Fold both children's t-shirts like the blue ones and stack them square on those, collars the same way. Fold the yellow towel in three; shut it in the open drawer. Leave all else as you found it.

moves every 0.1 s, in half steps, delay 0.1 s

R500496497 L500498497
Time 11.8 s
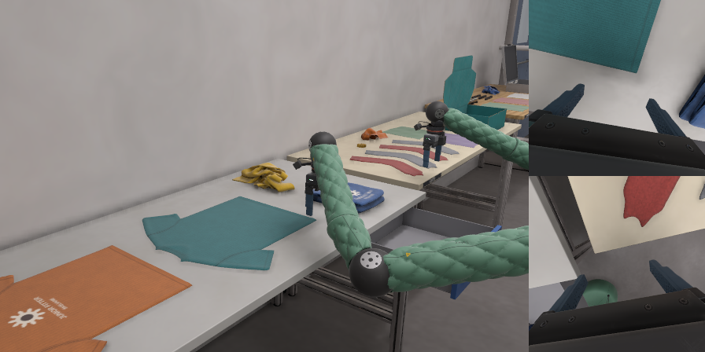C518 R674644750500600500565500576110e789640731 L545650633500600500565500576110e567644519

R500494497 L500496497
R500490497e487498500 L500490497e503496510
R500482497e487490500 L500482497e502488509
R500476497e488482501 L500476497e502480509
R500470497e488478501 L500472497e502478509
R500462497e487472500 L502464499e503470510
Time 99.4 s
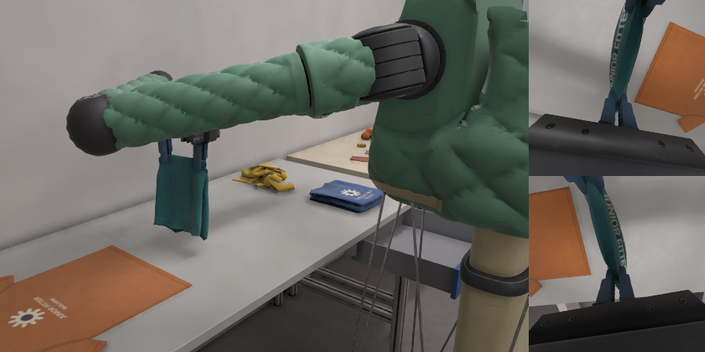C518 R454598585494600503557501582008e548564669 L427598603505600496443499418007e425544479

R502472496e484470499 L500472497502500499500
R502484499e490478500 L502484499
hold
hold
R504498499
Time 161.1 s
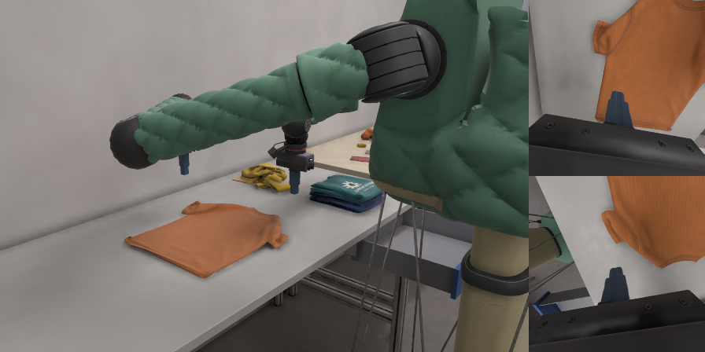C518 R522629613500600500423500564000e597533706 L434622642501600499577499436000e433561515

R488526487 L501540579
R488524484 L503540578
R489522486 L502540570
R489520486e478512491 L502536563
R490516487 L502530550
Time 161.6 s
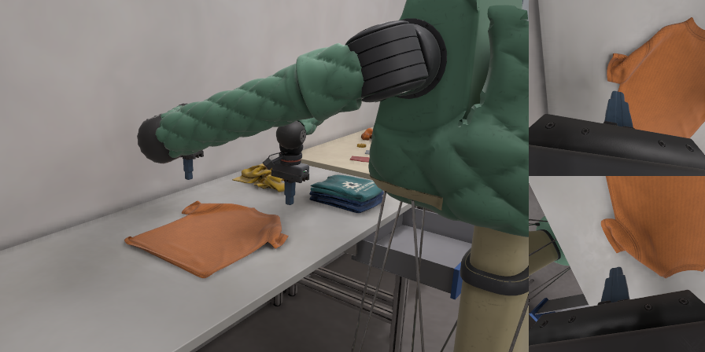C518 R519636610500600500423500564000e591539703 L434633664500600499577499436000e442565537

R493510490 L502522536
R497506492 L501514522
R498502494 L502506513
R499500496
L502498499
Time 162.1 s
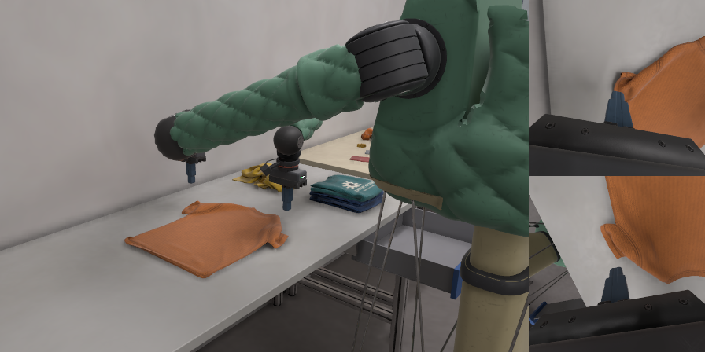C518 R517639609500600500423500564000e588540702 L435640674500600499577500436000e449567548

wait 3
L500496497
R499498496 L499496496
L498496494
R499498496
hold
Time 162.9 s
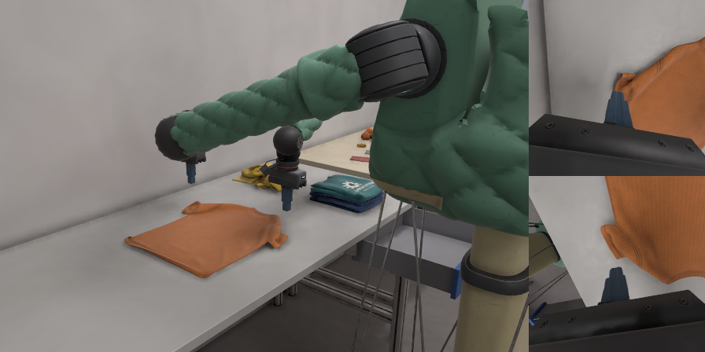C518 R517640608500600500423500564000e588541702 L434640674500600500577500436000e449567548

hold
hold
R500508497 L500508497
R502522496 L503520498
R501536494 L506534498
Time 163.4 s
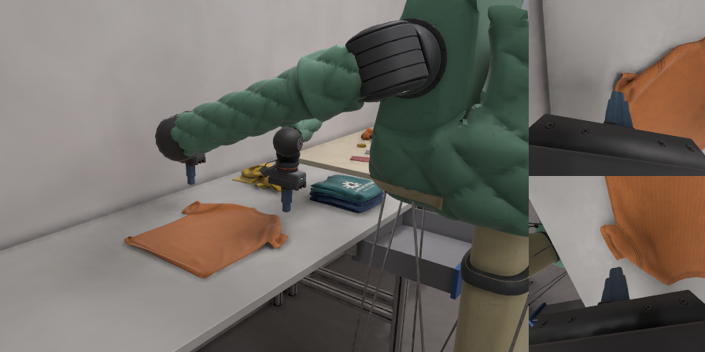C518 R517641608500600500423500564000e588541701 L434642674500600500577500436000e449567548

R499544496 L506544498e525518527
R500550497 L506548498e526518528
R502548496 L506544498
R501548494 L506546498
R501548494e492528489 L508546497
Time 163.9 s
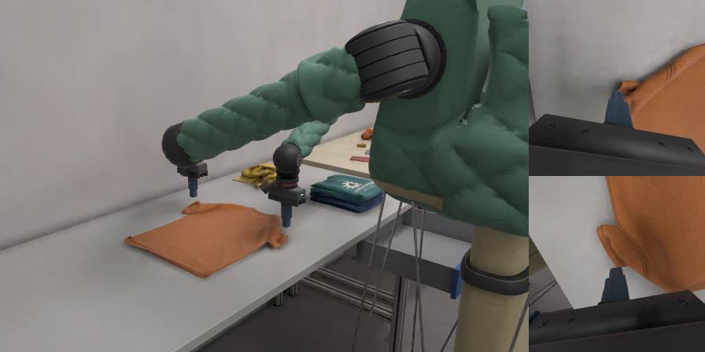C518 R517654608500600500424500564000e587549699 L436654674500600500577500436000e452572550

R502540496 L509538498
R500524497500500500500 L504524499
R500512497 L500510497
hold
L500496497
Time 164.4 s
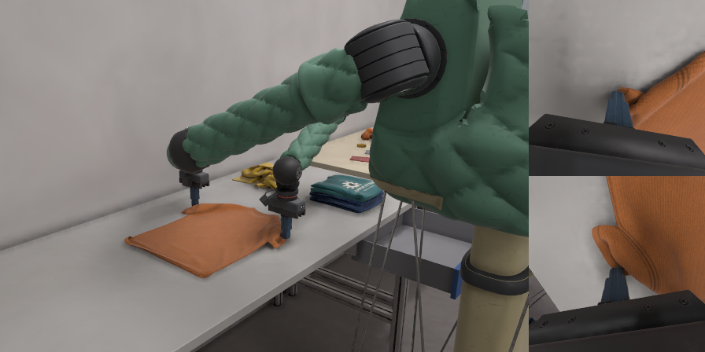C518 R517663607500600500423500564000e586554697 L437663674500600500577500436000e456576552

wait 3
L502498496
R500500497 L502500496
hold
R500500497 L500498497
R500500497 L500498497
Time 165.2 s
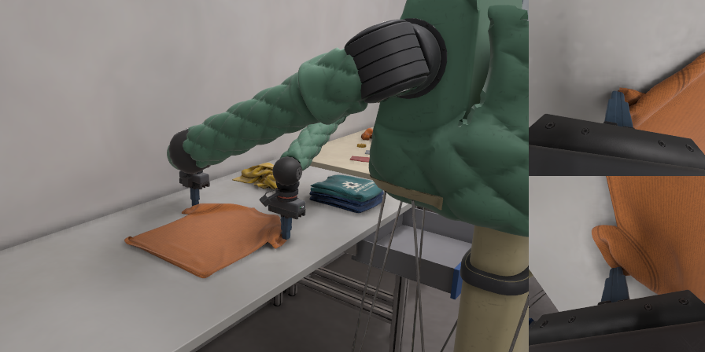C518 R517663607500600500423500564000e586555697 L437663674500600500577500436000e456576552

R500502497 L500500497
hold
R500500497 L500498497
hold
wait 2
R505498494 L500498500
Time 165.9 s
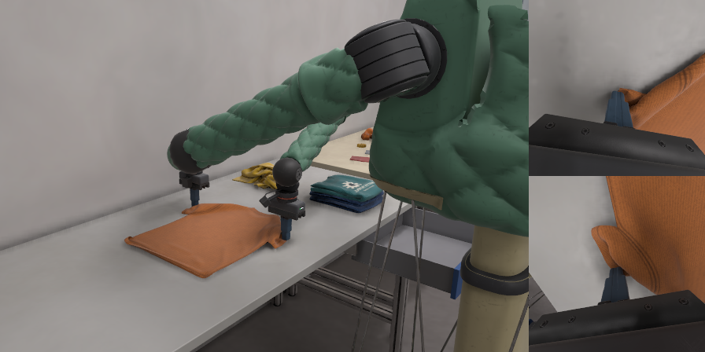C518 R517664607500600500423500564000e586555697 L437664674500600500577500436000e456576552

R513500488 L494498505
R517502483 L490498510
R519500481 L490498510
R520500480 L490498507
R520502480 L488498507
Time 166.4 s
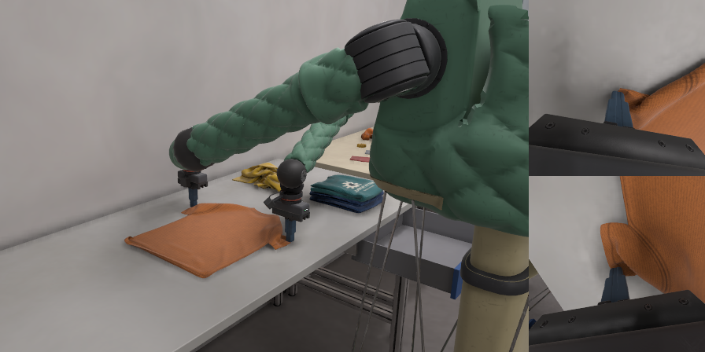C518 R520664604500600500423500564000e586557697 L435664677500600500577500436000e458576555

R520500480 L489498508
R520500480 L490498510
R520502480 L490498510
R520500480 L489498508
R519500481 L489498508
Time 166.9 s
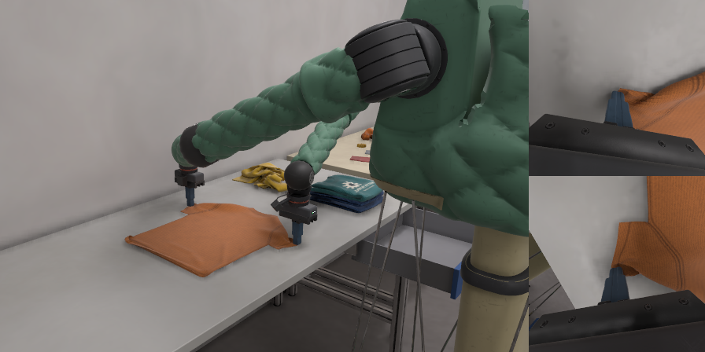C518 R525664600500600500423500564000e587559696 L431664680500600500577500436000e461575560

R519502481 L489498508
R520500480 L489496508
R520500480 L489496508
R520500480 L490496510
R520500480 L490496507
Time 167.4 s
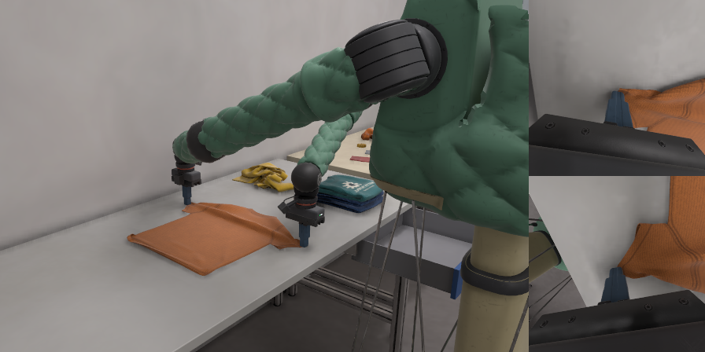C518 R530664595500600500423500564000e588562696 L428664684500600499577500436000e465573566

R517500483 L494496505
hold
hold
hold
hold
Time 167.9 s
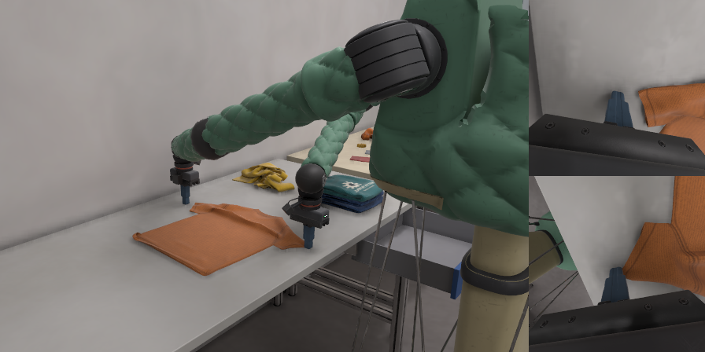C518 R533664593500600500423500564000e588563695 L427664685500600500577500436000e467572569

hold
R500500497
R500500497500500500540
R500500497500500500540 L501488494
R500498497500500500540 L502480493
R499496498500500500521 L504468492502502499500
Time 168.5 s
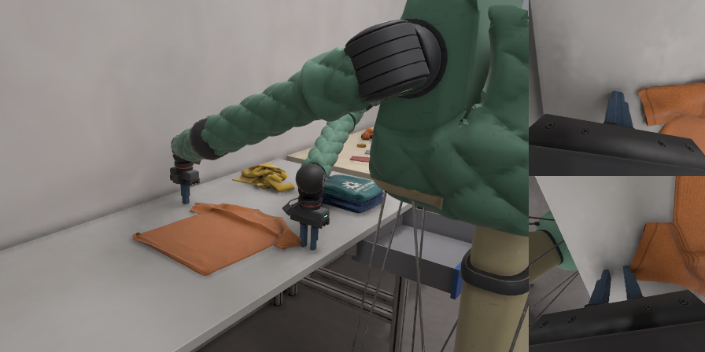C518 R533664593500600500423500564034e588563695 L427663685500600500577500436000e467572569

R498494497 L506456491
R499492496 L506444488
R500490497 L508436484
R502490499 L512434479
R500490497 L512434476
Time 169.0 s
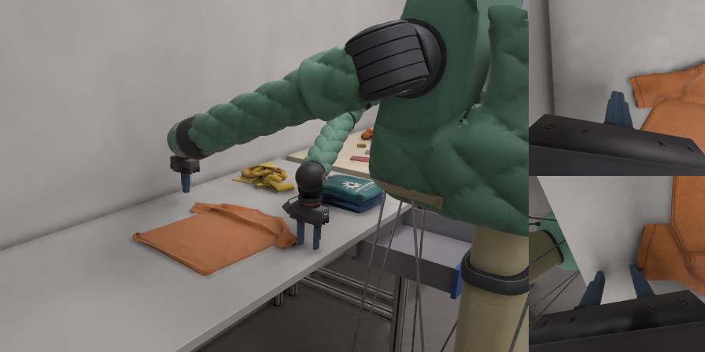C518 R533662593500600500423500564044e588563695 L428650682500600500576500435000e459570561

R500490497 L511436472e477480482
R500488497 L512436466
R500488497 L513436460
R500490497 L512438459
R503490498 L512440456
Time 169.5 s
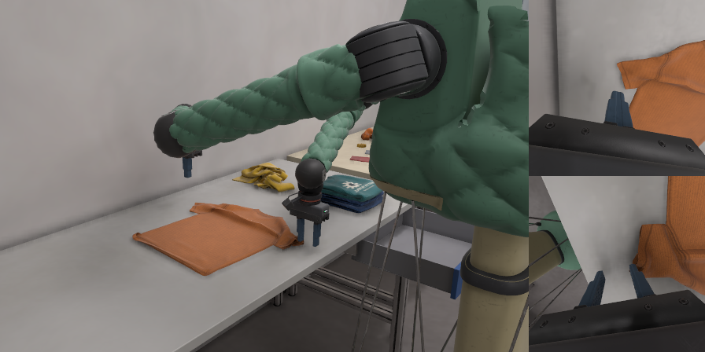C518 R533660593500600500423500564044e588561696 L432633674500600501576501435000e448565548

R503488498 L514442452
R502488499 L515442447e475484463
R499490498 L516444444
R499490498 L515444439
R502490499 L514448438
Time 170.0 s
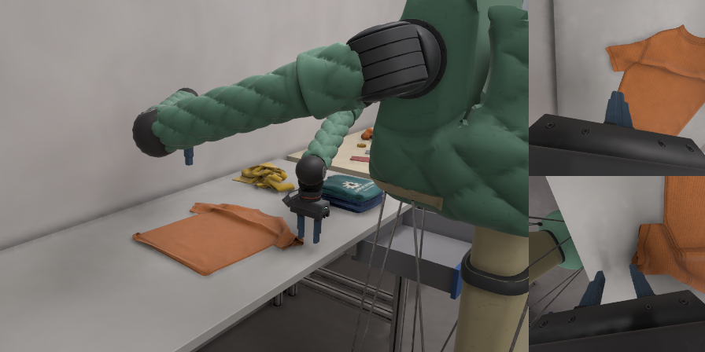C518 R533658593500600500423500564044e588560696 L435618660500600501576501435000e439560534

R502490499 L514450435
R500488500 L518450430
R500488500 L518454427
R501490502 L516456424
R503490500 L517458418e482488439
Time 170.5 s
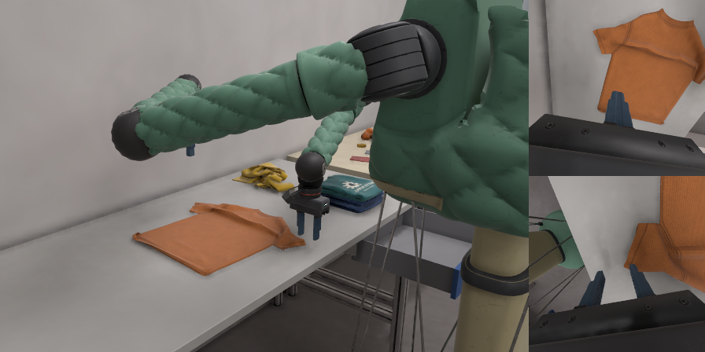C518 R533655593500600500423500564044e589559697 L439605642500600501576501435000e432558517

R503490500 L519462419e484486437
R501490502 L519466419
R501490502 L517474428
R501492502 L513480440
R501494502 L511484454
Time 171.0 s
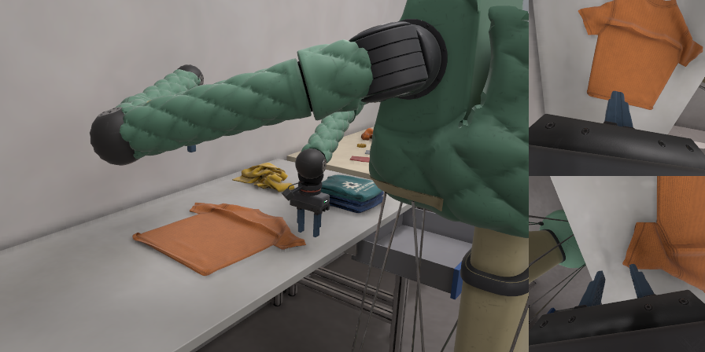C518 R533653594500600500423500564044e589557698 L444597621500600501576501435000e428554497

L509488468
L507494482
L505496494
hold
L504496499
hold
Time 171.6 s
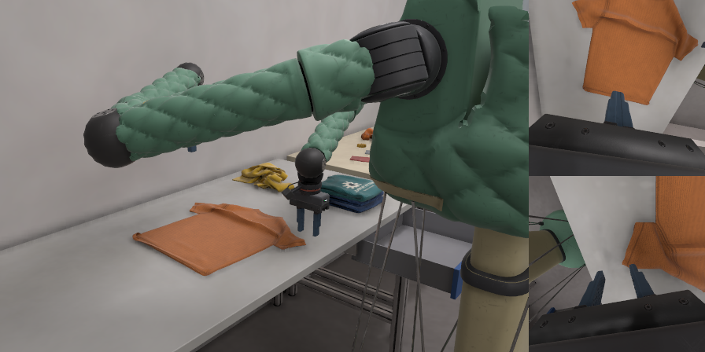C518 R533653594500600500423500564044e589557698 L445595615500600500576500435000e427553490

hold
hold
R503498500 L506498501
R504498502 L507498502
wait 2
R503496500500500500540 L502498499500500500540
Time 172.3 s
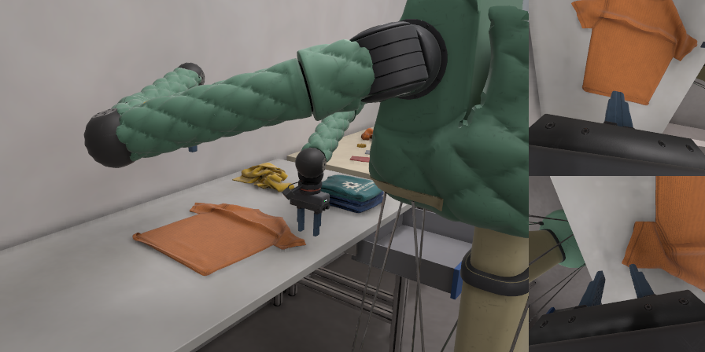C518 R533653594500600500423500564044e590557698 L445595615501600500576500435000e427554490

R501490504500500500540 L499500496500500500540
R499482508500500500540 L498502491500500500540
R494468519500500500540e506468511 L493508483500500500540
R491454529500500500540e510454517 L487512475500500500540
R487444537 L483518467501500502540
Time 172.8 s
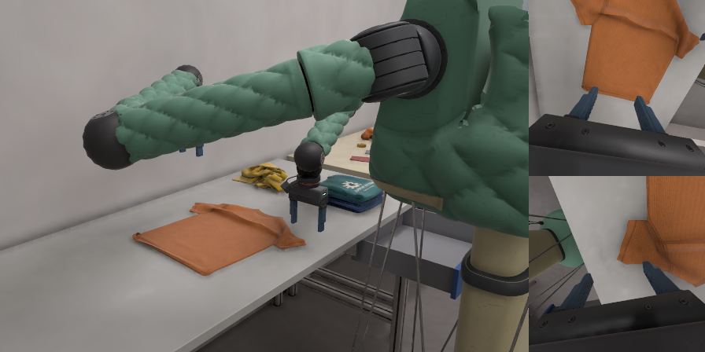C518 R531647598500600500423500564099e591553700 L444597612501600500576500435075e427554488

R483440545 L480520463501500502526
R480448550 L479520461
R476458555 L477522459
R476470558 L479524461
R474476559e520466510 L480522463
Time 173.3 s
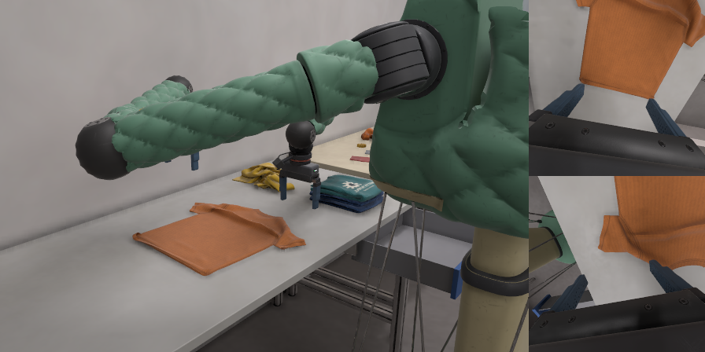C518 R525634611500600500423500564110e598540705 L437603602500600501576500435110e428555477

R472480560 L479522461
R472482560 L479522461
R470484567 L477524459
R468484568 L479520461e502496476
R465486571501500502500 L479522461e503498478
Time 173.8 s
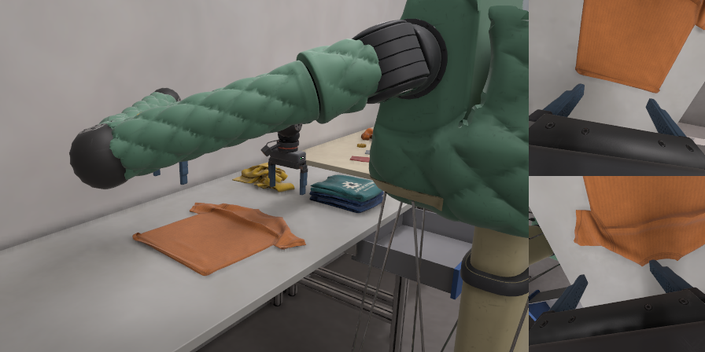C518 R517630629500600500423501564110e604532708 L431611591500600501576500435110e429556465

R463488572 L477520462
R463490575e501484502 L476522461
R463492572 L480520463
R464492566 L482518466498498501500
R470494557 L485514473
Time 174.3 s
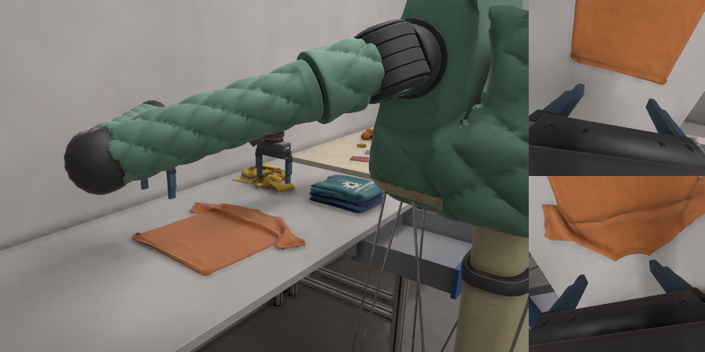C518 R506627649500600500423500564110e608527709 L424617581500600501576500435110e431555455

R481496539 L491510482
R491498524 L496504488
R498498511 L501500494
hold
hold
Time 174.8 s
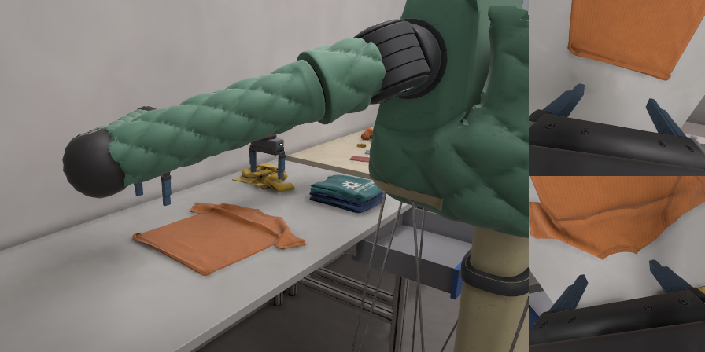C518 R502627657500600500423500564110e608527709 L421620577500600500577500436110e432555451

R502498499
R502500499 L504498502
R502510499 L508510504500502500500
R500522500500502500500 L514526509
R499542498500504500500 L521546515500504500500
R498558497500506500500e470532490 L524564519500506500500
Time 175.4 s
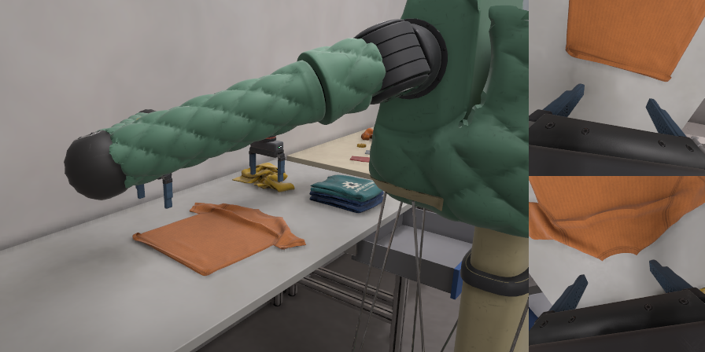C518 R501630656500600500424500565110e607529709 L423623578500600500576500435110e432557452

R498564497500506500500 L525574517500506500500
R497564500500506500500 L523574515
R503564498500506500500 L517572510500504500500e505532531
R503564498 L514576509500506500500
R504564499 L511576504501504502500
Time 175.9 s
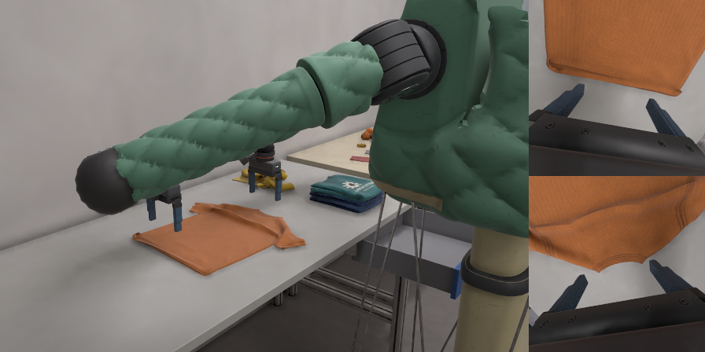C518 R500648656501600500428500569110e603538707 L428643582501600500573499432110e434565457

R503560500e478536487 L508572501
R502548499 L506556501
R500528500 L503536500
R504514499 L503516500
hold
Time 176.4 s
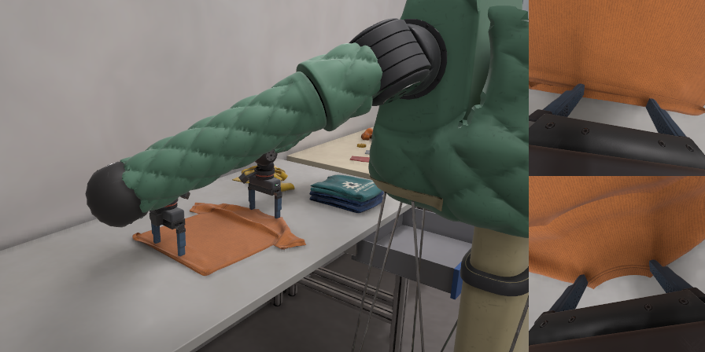C518 R500662656501600500428500569110e600546704 L429661583500600500572500430110e436573460

hold
hold
hold
hold
R501498502 L500498500
hold
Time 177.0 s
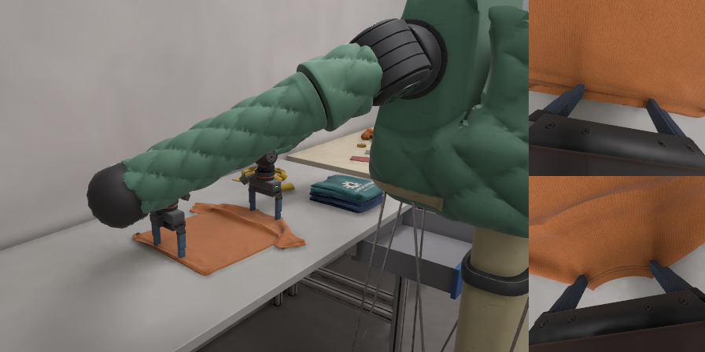C518 R500663656500600500428500569110e600546704 L430662583500600500572500430110e436573460

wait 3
R503498500 L503498500
R503500500
R502502499 L503500500
hold
R503500500
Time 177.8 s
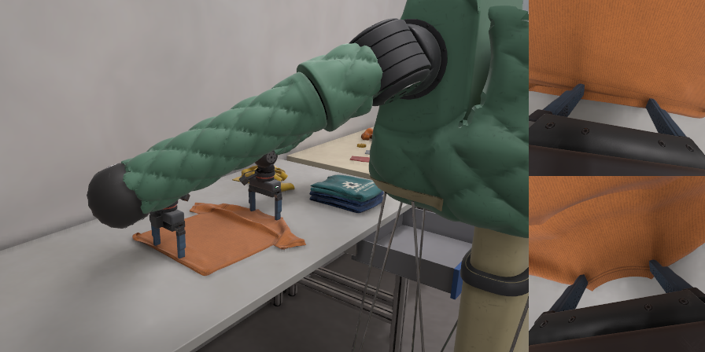C518 R500663656500600500428500569110e600547704 L429662583500600500572500430110e437573461

R503500500 L502498499
R503502500 L502500499
L503500500
R503502500 L503500500
R503502500 L503500500
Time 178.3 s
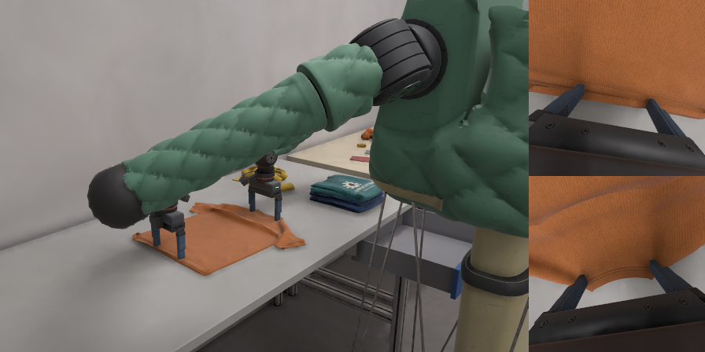C518 R500664656500600500428500569110e600547704 L429663583500600500572500430110e437574461

hold
L503498500
R503500500
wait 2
R507500502 L497498492
R508500504 L490498487
R509500506 L488498487
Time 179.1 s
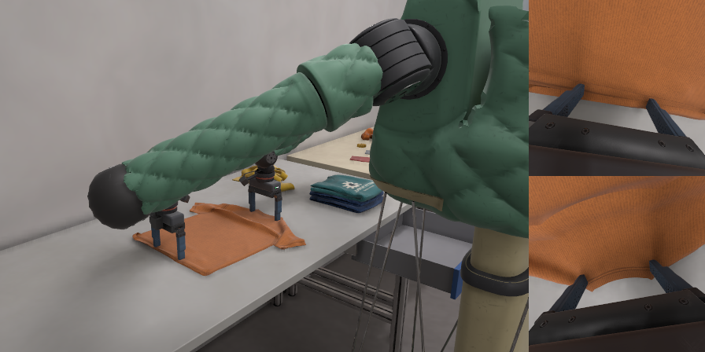C518 R500664656500600500428500569110e600547704 L429663583500600500572500430110e437574460

R510500507 L487496485
R510500507 L488496484
R510500507 L489496486
R510500507 L489498486
R509500506 L488498487
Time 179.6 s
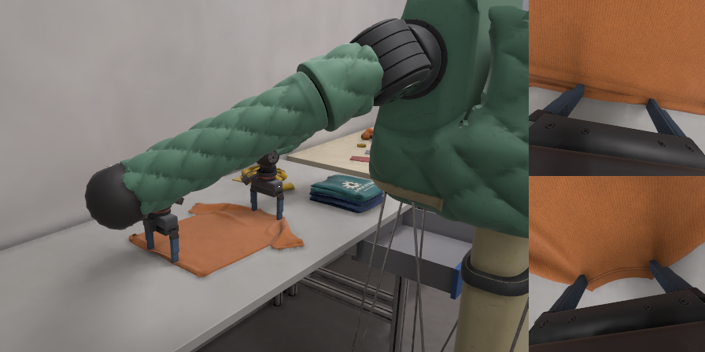C518 R502664658500600500428500569110e602547705 L425663579500600500572500430110e437572457

R509500506 L488496487
R510502507 L487496485
R510500507 L488496484
R512500506 L489496486
R510502507 L489496486
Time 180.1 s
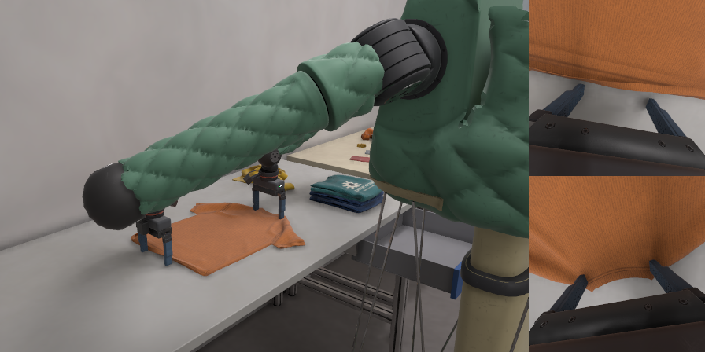C518 R504664660500600500428500569110e604546706 L421663574500600500572500430110e437571454

R510500507 L490496487
L495496494
hold
hold
hold
L502496499
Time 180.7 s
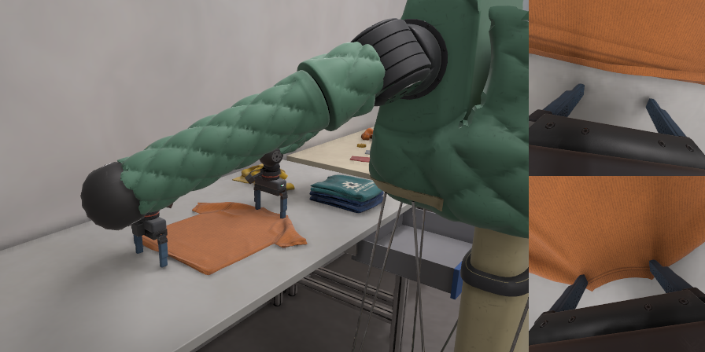C518 R505664661500600500428500569110e606546706 L419663572500600500572500430110e437570452

hold
R503496500 L503492500
R503486500 L503484500
R503466498500502500500 L504468499
R505444496e502474506 L505450496498500501500
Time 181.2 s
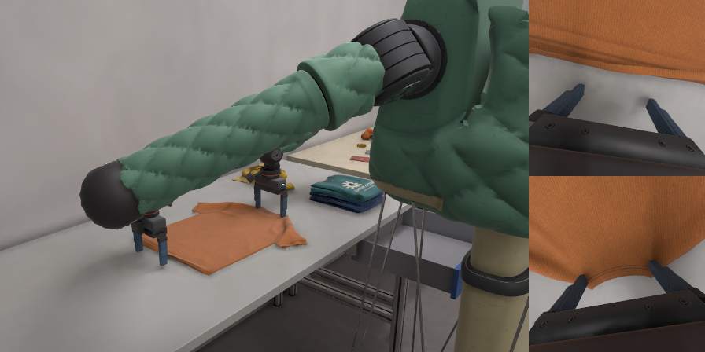C518 R505662661500600500428500569110e606546706 L418661572500600500572500430110e437570451

R506430495e503466508 L508436494
R510424493e509466508 L512430496
R514424489e510468507 L516430495
R517426485e513468508 L521434492
R523428478e512470506 L528436491
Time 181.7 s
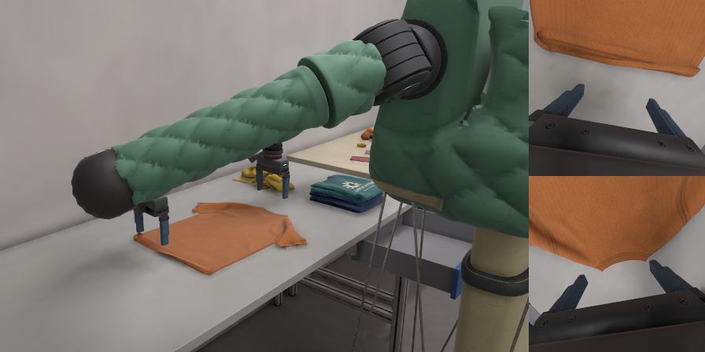C518 R507643659500600500428500570110e610536709 L421644570500600500572500430110e436563447

R526430471e512472506 L533436491
R531432465e515472507 L539436489
R537434460e514474505 L547440486
R543434454e516476505 L551438485
R546436448e512478503 L557442483
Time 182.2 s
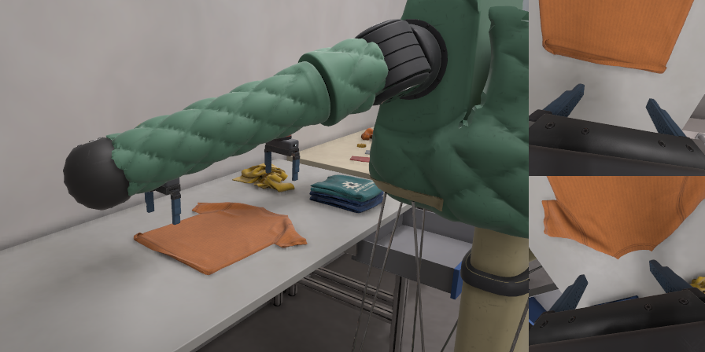C518 R515624650500600500428500570110e617527711 L431628567500600500572500430110e435557442

R546444448e510480503 L560448483
R546450448e510486503 L559454482
R540460453e504490502 L549462486
R528474467e500492500 L536474491e496494505
R517484483 L521486495
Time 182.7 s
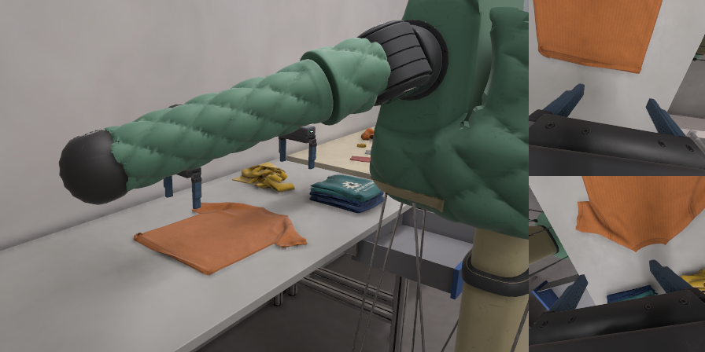C518 R526611636500600500428500570110e621521712 L445616563499600500572500430110e436553437

L509494498
hold
R503498500498500501500
R503498500
hold
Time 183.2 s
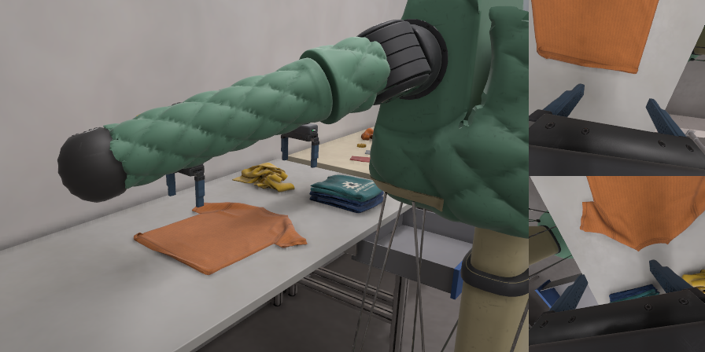C518 R527610635500600500428500570110e621521712 L447615562500600500572500430110e435552437

hold
R503504490500500500493 L507504500500500500493
R503512478 L514512499
R503526460 L523526498
R504538445500500500493 L528538497500500500493
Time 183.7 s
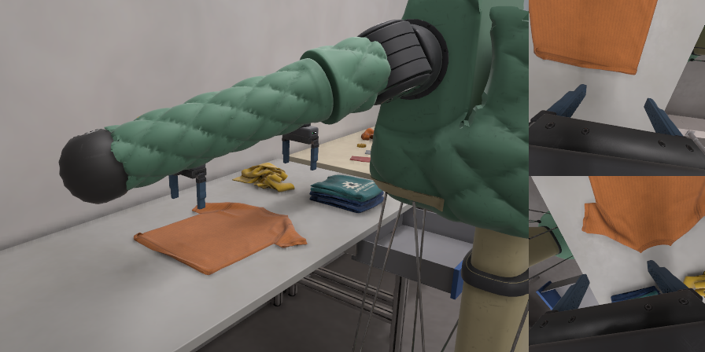C518 R528612632500600500428500570103e620522712 L449617562500600500572500430103e436552437

R507550435 L535548497
R505554436500500500493 L535552497500500500493
R505558439e440544482 L533556498
R504562442500500500493 L530558497500500500493
R504562452 L526554498
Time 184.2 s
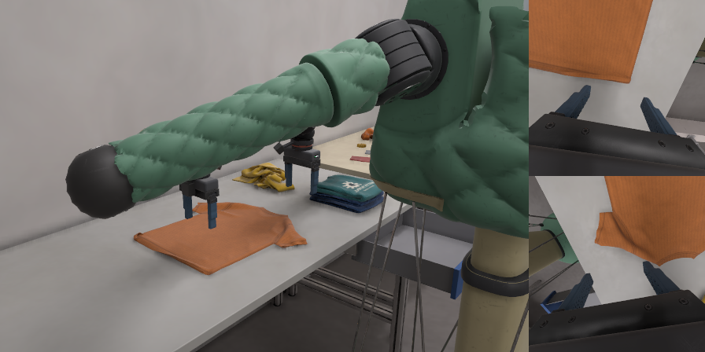C518 R528627615500600500428500570082e605533708 L457632561500600499572499430082e437559438

R505566459500500500493 L523554501501500502493
R502566466 L520556500
R501566472501498502493e470546480 L514558502500500500493e502524516
R499570478e474544482 L511558502
R498572484498500501493e481546481 L510558503500500500493
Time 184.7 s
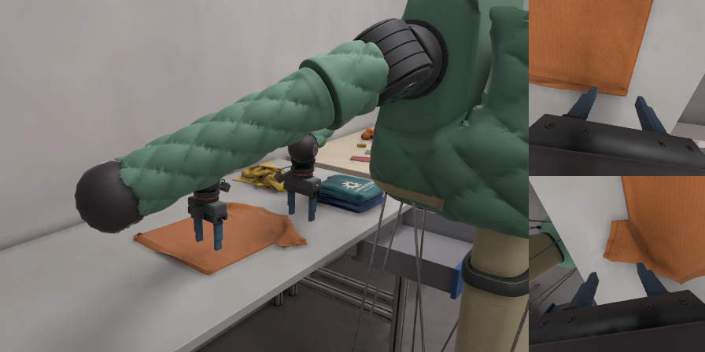C518 R528646605500600501428500569068e595547703 L461649562500600500572500430068e439566440

R499568488 L505554504
R501560494500500500493 L504548502501500502493
R502546496 L503534500
R500528497501500502493 L504520499500500500493
R503512498
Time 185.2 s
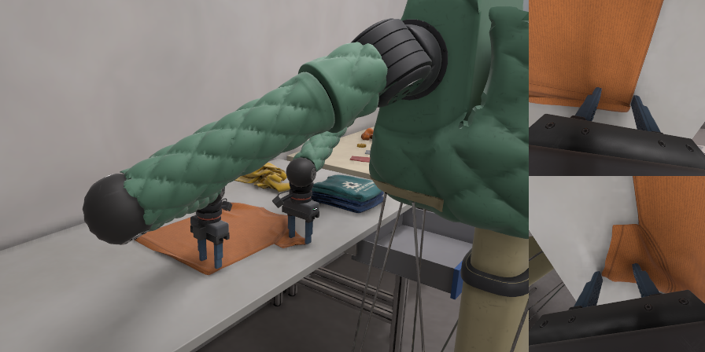C518 R527663602501600500428500570047e592558698 L462662562500600500572500430047e441572442

R503502500500500500493 L503500500500500500493
hold
hold
hold
L498496497
L494496492
